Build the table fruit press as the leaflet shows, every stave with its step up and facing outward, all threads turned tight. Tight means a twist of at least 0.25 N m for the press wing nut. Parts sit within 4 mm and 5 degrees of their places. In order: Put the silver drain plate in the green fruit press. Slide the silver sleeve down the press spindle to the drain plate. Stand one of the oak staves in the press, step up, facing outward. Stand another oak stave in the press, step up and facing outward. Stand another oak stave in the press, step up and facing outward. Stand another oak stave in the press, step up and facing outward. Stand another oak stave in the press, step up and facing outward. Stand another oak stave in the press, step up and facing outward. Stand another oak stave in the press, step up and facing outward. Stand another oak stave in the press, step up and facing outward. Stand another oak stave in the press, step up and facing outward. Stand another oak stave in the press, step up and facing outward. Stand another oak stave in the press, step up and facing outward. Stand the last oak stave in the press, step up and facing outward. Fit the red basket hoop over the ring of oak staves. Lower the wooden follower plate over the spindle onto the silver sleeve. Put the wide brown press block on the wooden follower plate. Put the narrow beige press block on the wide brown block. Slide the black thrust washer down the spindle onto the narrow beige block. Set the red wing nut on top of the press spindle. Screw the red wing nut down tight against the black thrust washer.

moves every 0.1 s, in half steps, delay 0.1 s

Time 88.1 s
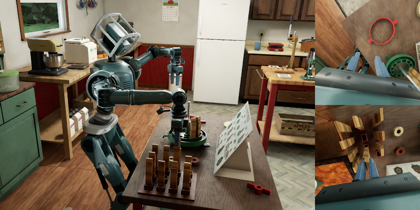C520 R526646536499600499516501599011e451596537 L534633722500600500559500419044e497590786

R514388536500486502500e526454519
R519400548500480502500e533454523
R524418562499474504500e538456528
R533446581499466504500
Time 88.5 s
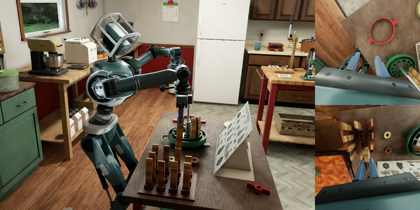C520 R530623545498600499503501600011e456587541 L534633722500600500559500419044e497590786

R540468597499460506500
R544482606500456506500
R544486610500454506500
R544488610499454506500
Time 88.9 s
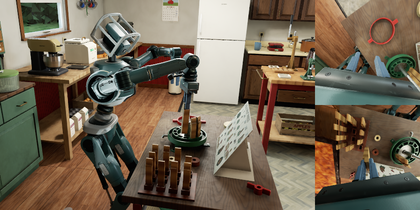C520 R539616566494600497472501596011e468580549 L534633722500600500559500419044e497590786

R544488610497454505500
R546486611497454503500e564476574
R545486608497454503500e557466584
R545486608497454503500e553472592
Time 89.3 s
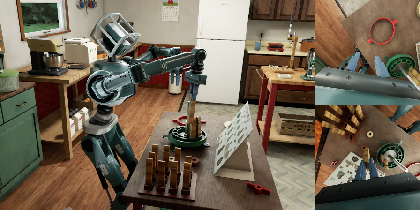C520 R548614591491599493440500580011e483576563 L534633722500600500559500419044e497590786

R545486608495454503500e557484601
R547488609495454503500
R547490609495454503500
R545494606493454502500
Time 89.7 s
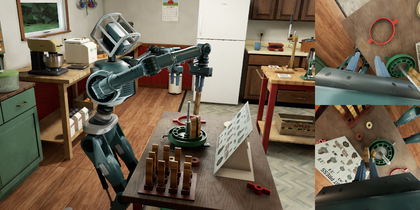C520 R558611614492599487416500555011e495572585 L534633722500600500559500419044e497590786

R546502604493456502500
R540526588494462500500
R530556567496470499500
R521584538498482500500
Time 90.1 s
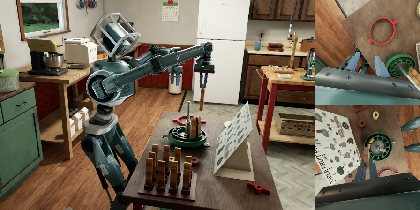C520 R567615636495598481404500527011e503577613 L534633723500600500559500419044e497590786

R512604519500492500500
R506614510500496500500
R502606507500498500500
R503580505500498500500
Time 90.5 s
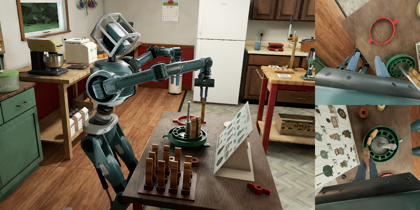C520 R569638640496598480402500520011e506586613 L534633722500600500559500419044e497590786

R501550502
R500522500
R500506500
hold
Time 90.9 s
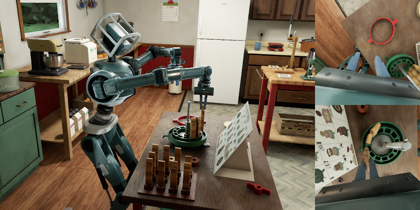C520 R569647640496598480402500519011e508592611 L534633722500600500559500419044e497590786

hold
hold
R496502499
R493506496
R489510493502500500500
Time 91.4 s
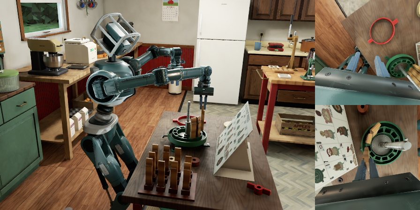C520 R569648641496598480402500519011e508592610 L534633722500600500559500419044e497590786

R489514493503500503500
R491516496
R496514501
R499510504
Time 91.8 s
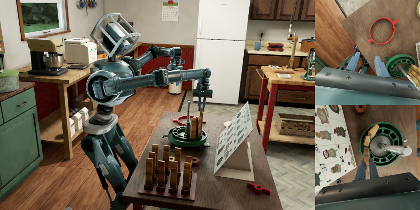C520 R567650639495598482402499519011e508592606 L534633722500600500559500419044e497590786

R501506504502500500500
R500506498504500499500
R498504493509500498500
R497504487515500498500
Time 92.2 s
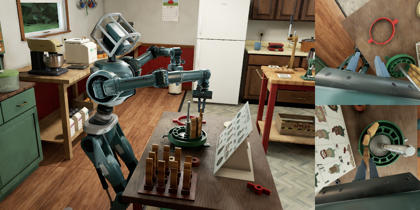C520 R567652640495598483402498519011e508593606 L534633722500600500559500419044e497590786

R496506483519500497500
R496508483517500496500
R496508484515500498500e490496458
R497510489511500499500e491500469
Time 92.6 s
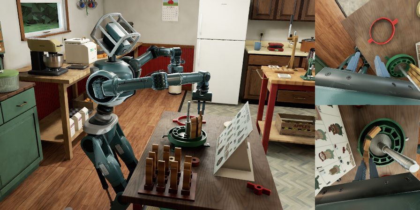C520 R566653636498600495402499519011e506594595 L534633722500600500559500419044e497590786

R498514491506500500500
R498518493504500499500
R499520496502500500500
R500516498
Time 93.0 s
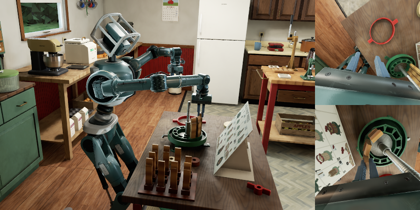C520 R566656634499600501402499519011e505594589 L534633722500600500559500419044e497590787

R500512500
hold
hold
R500504500500500500521
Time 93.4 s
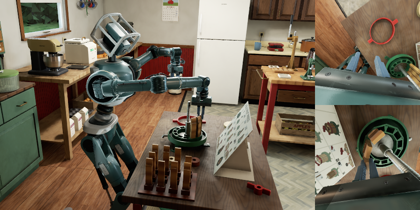C520 R566659634499600501402499519011e505596589 L534633722500600500559500419044e497590786

hold
hold
hold
hold
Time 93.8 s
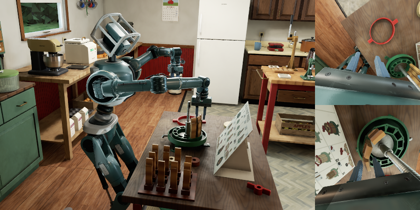C520 R566659634499600502402499519032e505596589 L534633722500600500559500419044e497590786

hold
R500494500
R500484500
R497472495500502500500
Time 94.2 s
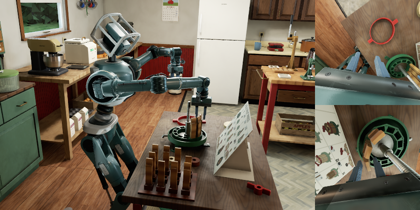C520 R566659634499600501402499519032e505596589 L534633722500600500559500419044e497590786

R495462488500506500500
R487462468500514500500
R477472436500524500500
R467486409500534500500
